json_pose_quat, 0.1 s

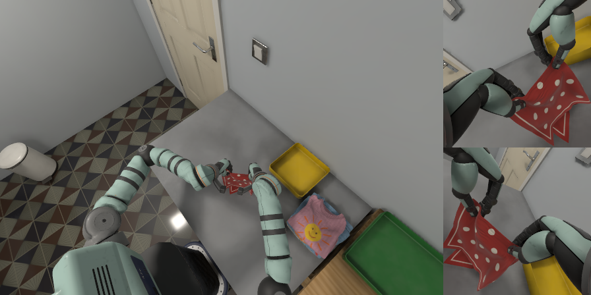R 606 96 152, -12 16 -98, 64 77 4, 0, tips 14 37 102, 14 49 105, 4 45 104. L 548 166 152, 14 -15 -98, -89 -44 -7, 0, tips 11 -36 103, 17 -46 105, 2 -45 104. Base. Camera 394 -127 983, 22 43 -88, 78 -61 -11
{"right": {"position": [0.606, 0.096, 0.152], "rotation": [0.084, -0.337, -0.936, -0.053], "gripper": 0.000, "thumb": [0.014, 0.037, 0.102], "index": [0.014, 0.049, 0.105], "middle": [0.004, 0.045, 0.104]}, "left": {"position": [0.548, 0.166, 0.152], "rotation": [0.024, 0.843, -0.527, 0.101], "gripper": 0.000, "thumb": [0.011, -0.036, 0.103], "index": [0.017, -0.046, 0.105], "middle": [0.002, -0.045, 0.104]}, "base": [0.000, 0.000, 0.000]}

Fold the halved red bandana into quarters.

{"right": {"position": [0.603, 0.092, 0.143], "rotation": [0.085, -0.337, -0.936, -0.052], "thumb": [0.016, 0.057, 0.092], "index": [0.017, 0.031, 0.097], "middle": [0.004, 0.039, 0.101]}, "left": {"position": [0.543, 0.165, 0.142], "thumb": [0.016, -0.057, 0.092], "index": [0.016, -0.028, 0.097], "middle": [0.004, -0.038, 0.100]}}
